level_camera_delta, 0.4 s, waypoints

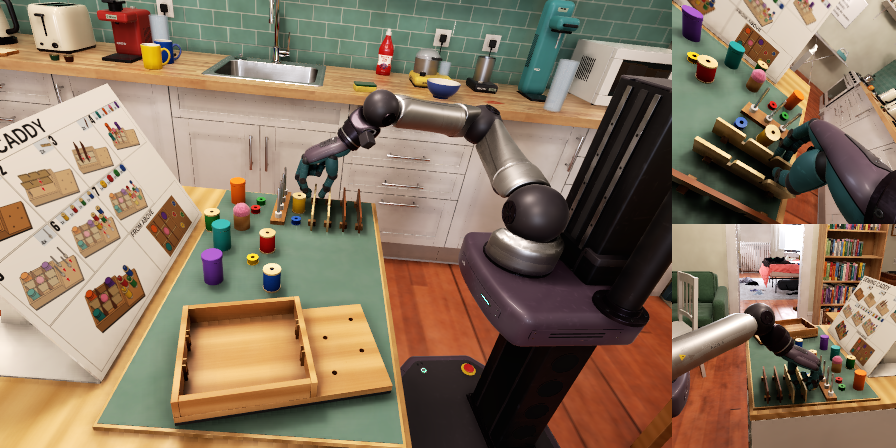R -8 417 819, -5 100 0, -100 -5 1, 15, tips 15 32 124, 24 62 125, 6 62 125, -10 40 66, -22 39 60. Base. Camera 1310, 5 52 85, 100 -10 0

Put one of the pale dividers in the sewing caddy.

R500500500500500500488t500506500i500494500m500495500r500500500l500500500 B500500500
